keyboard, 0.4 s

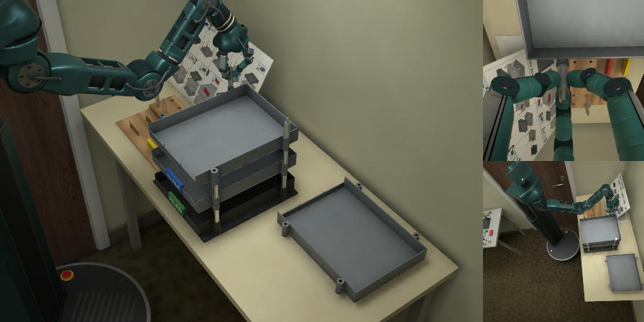R -33 1067 1506, -2 100 0, -100 -2 -7, 9, tips 0 -13 151, 11 6 152, -11 6 152. Base. Camera 1363, 0 68 73, 100 0 0

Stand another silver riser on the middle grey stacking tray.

> f9 x9
